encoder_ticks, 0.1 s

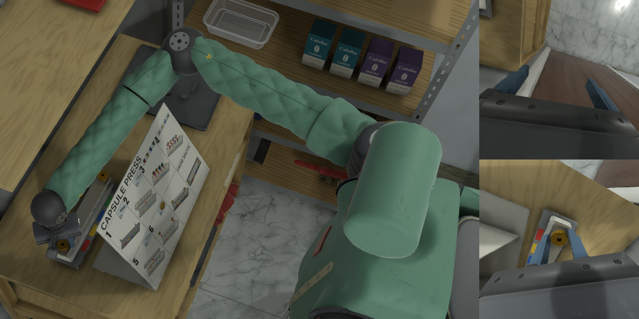R joints 87 24 -112 91 -94 67 -54, 789 -20 81, 0 0 -100, 84 55 -1, 36. L joints 68 38 -68 86 -108 96 -136, 888 233 208, 0 0 -100, 0 100 0, 110. Torso joints 770. Base. Camera 287 568 1635, 7 -54 -84, -96 -27 10
3034,2325,776,3089,973,2810,1430,36,2821,2481,1271,3026,817,3139,495,110,770,0,0,2048

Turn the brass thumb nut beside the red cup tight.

3034,2325,775,3089,974,2810,1428,0,2821,2481,1271,3026,817,3138,495,110,770,0,0,2048
